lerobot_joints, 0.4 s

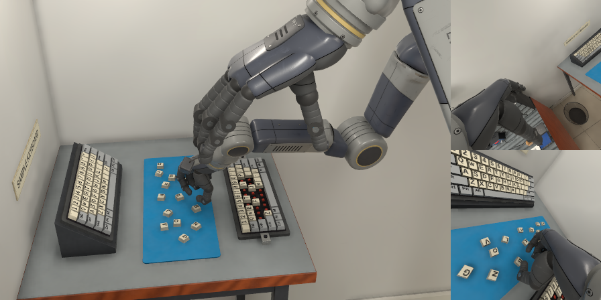R joints 10 26 -28 77 -21 -84 65, 559 -219 33, 0 0 -100, 67 -74 0, 10, tips 18 29 106, 18 65 108, 6 44 74, -10 40 66, -22 39 59. L joints 54 94 -36 99 75 -115 35, 454 274 474, 0 0 -100, -100 0 0, 96, tips 15 12 123, 21 -106 124, 4 -106 125, -12 -107 122, -28 -104 102. Torso joints 675. Base. Camera 498 743 750, -1 -85 -52, -100 1 0
{"right_j1.pos": 9.9, "right_j2.pos": 26.1, "right_j3.pos": -28.1, "right_j4.pos": 77.2, "right_j5.pos": -21.3, "right_j6.pos": -84.2, "right_j7.pos": 64.7, "right_grip.pos": 10, "right_thumb_x.pos": 17.6, "right_thumb_y.pos": 29.1, "right_thumb_z.pos": 106.4, "right_index_x.pos": 17.8, "right_index_y.pos": 64.7, "right_index_z.pos": 107.9, "right_middle_x.pos": 6.4, "right_middle_y.pos": 43.5, "right_middle_z.pos": 73.9, "right_ring_x.pos": -9.8, "right_ring_y.pos": 40.1, "right_ring_z.pos": 65.8, "right_little_x.pos": -21.5, "right_little_y.pos": 39.1, "right_little_z.pos": 59.4, "left_j1.pos": 53.5, "left_j2.pos": 94.2, "left_j3.pos": -35.9, "left_j4.pos": 99.1, "left_j5.pos": 75.1, "left_j6.pos": -115.1, "left_j7.pos": 35.0, "left_grip.pos": 100, "left_thumb_x.pos": 15.1, "left_thumb_y.pos": 12.0, "left_thumb_z.pos": 123.1, "left_index_x.pos": 21.1, "left_index_y.pos": -105.7, "left_index_z.pos": 124.2, "left_middle_x.pos": 4.0, "left_middle_y.pos": -106.2, "left_middle_z.pos": 125.3, "left_ring_x.pos": -12.5, "left_ring_y.pos": -106.9, "left_ring_z.pos": 121.5, "left_little_x.pos": -28.1, "left_little_y.pos": -104.4, "left_little_z.pos": 102.2, "t1.pos": 674.7, "forward.pos": 0.0, "left.pos": 0.0, "turn_left.pos": 0.0}

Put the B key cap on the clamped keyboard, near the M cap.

{"right_j1.pos": 5.0, "right_j2.pos": 28.5, "right_j3.pos": -26.5, "right_j4.pos": 68.2, "right_j5.pos": -24.2, "right_j6.pos": -86.9, "right_j7.pos": 79.5, "right_grip.pos": 10, "right_thumb_x.pos": 17.7, "right_thumb_y.pos": 28.8, "right_thumb_z.pos": 106.5, "right_index_x.pos": 17.7, "right_index_y.pos": 64.8, "right_index_z.pos": 107.9, "right_middle_x.pos": 6.3, "right_middle_y.pos": 43.8, "right_middle_z.pos": 73.2, "right_ring_x.pos": -10.1, "right_ring_y.pos": 40.2, "right_ring_z.pos": 65.1, "right_little_x.pos": -21.1, "right_little_y.pos": 39.1, "right_little_z.pos": 59.0, "left_j1.pos": 53.6, "left_j2.pos": 94.2, "left_j3.pos": -35.9, "left_j4.pos": 99.1, "left_j5.pos": 75.1, "left_j6.pos": -115.1, "left_j7.pos": 35.0, "left_grip.pos": 100, "left_thumb_x.pos": 15.1, "left_thumb_y.pos": 12.0, "left_thumb_z.pos": 123.1, "left_index_x.pos": 21.1, "left_index_y.pos": -105.7, "left_index_z.pos": 124.2, "left_middle_x.pos": 4.0, "left_middle_y.pos": -106.2, "left_middle_z.pos": 125.3, "left_ring_x.pos": -12.5, "left_ring_y.pos": -106.9, "left_ring_z.pos": 121.5, "left_little_x.pos": -28.1, "left_little_y.pos": -104.4, "left_little_z.pos": 102.2, "t1.pos": 674.7, "forward.pos": 0.0, "left.pos": 0.0, "turn_left.pos": 0.0}
